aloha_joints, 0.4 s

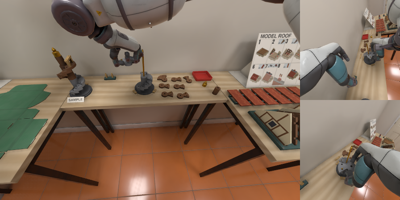R joints 151 13 -104 104 -95 107 -17, 710 65 192, 27 9 -96, 32 -95 0, 18, tips 24 32 133, 26 84 135, 9 56 79. L joints 151 51 -97 83 126 -73 -20, 793 236 333, -13 -9 -99, -57 82 0, 51, tips 21 -9 153, 21 -107 154, 9 -54 92. Torso joints 285. Base. Camera 257 -5 433, 68 -4 -73, -6 -100 0
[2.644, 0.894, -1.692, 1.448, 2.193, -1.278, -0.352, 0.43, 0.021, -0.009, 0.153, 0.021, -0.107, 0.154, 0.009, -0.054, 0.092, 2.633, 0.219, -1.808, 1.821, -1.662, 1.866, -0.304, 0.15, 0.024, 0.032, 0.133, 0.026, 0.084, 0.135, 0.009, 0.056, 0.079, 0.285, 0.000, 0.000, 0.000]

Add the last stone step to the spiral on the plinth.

[2.642, 0.893, -1.693, 1.446, 2.193, -1.278, -0.354, 0.43, 0.021, -0.009, 0.153, 0.021, -0.107, 0.154, 0.009, -0.054, 0.093, 2.722, 0.273, -1.836, 1.719, -1.569, 1.910, -0.357, 0.03, 0.025, 0.038, 0.132, 0.027, 0.078, 0.134, 0.009, 0.056, 0.079, 0.285, 0.000, 0.000, 0.000]
